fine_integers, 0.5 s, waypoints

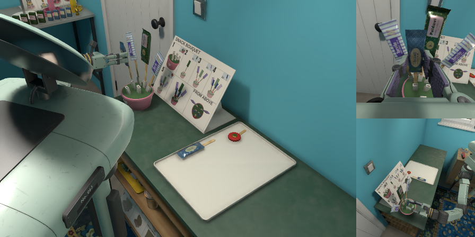R 871 214 245, 80 -58 -13, -56 -81 15, 35. Base. Camera -305 -457 923, 75 26 -61, 33 -94 0
87117,21353,24453,19887,-4787,16591,3501,0,0,0

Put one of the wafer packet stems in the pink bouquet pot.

87144,21331,24144,19929,-4720,16622,0,6,6,0
